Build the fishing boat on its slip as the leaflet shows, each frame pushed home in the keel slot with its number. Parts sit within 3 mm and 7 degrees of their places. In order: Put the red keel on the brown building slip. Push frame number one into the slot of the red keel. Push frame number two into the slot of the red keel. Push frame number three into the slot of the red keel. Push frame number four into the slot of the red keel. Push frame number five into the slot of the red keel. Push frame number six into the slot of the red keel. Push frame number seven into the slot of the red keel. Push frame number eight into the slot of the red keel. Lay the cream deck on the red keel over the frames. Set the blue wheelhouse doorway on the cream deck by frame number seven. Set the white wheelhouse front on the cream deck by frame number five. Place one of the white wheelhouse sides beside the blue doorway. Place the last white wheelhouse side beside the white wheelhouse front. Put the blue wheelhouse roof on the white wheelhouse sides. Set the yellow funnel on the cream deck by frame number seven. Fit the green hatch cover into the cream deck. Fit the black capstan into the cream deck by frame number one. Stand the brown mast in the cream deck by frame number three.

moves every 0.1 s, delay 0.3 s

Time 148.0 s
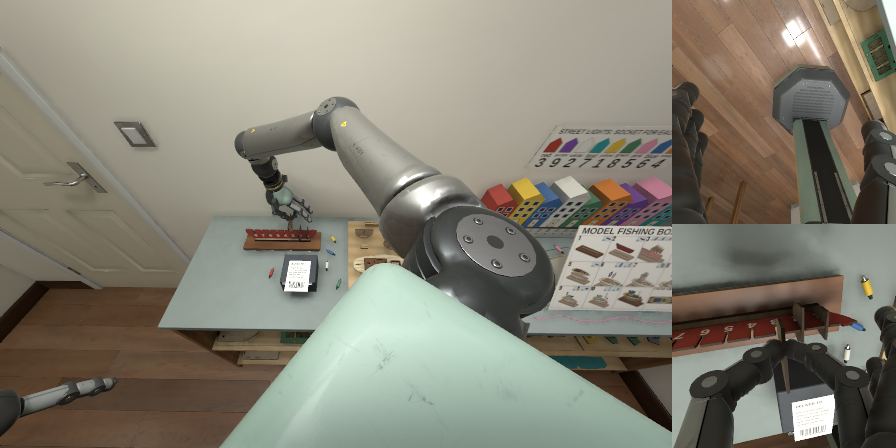C548 R455655393517599500599483498000t500492644i523578645m500506645r477579645e501551359 L391615247501600500564500577126t500576645i523426647m500426647r477426647e378517178 E449549

R501509498
R502512499500499501500
R501514499
R500519499501500501500
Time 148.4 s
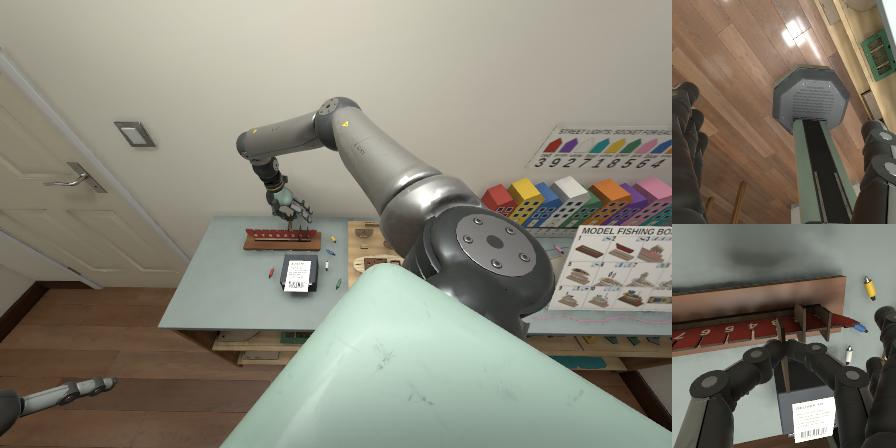C548 R455656393516599500599484499000t500492644i523578645m500506645r477579645e502551360 L391615247501600500564500577126t500576645i523426647m500426647r477426647e378517179 E449549

R500522499
R501520499
R501515498500500500500t500515492m500477487r500499500
R501507499t500505498m500492497
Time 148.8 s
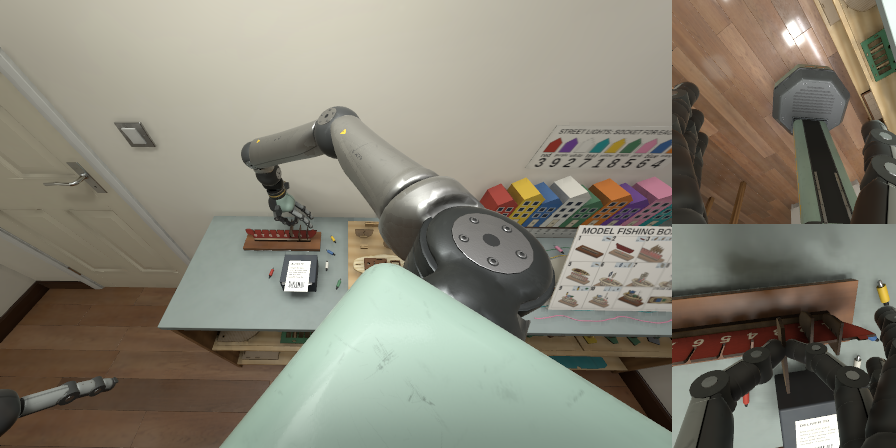C548 R455664393515599500599485499000t500492644i523578645m500506645r477579645e501555359 L391615247500600500564500577126t500576645i523426647m500426647r477426647e378517178 E449549

Rt500499500m500500501r500501500
R501499499m500500499r500501500
Rt500499500m500500499
R501499499t500499500m500500499
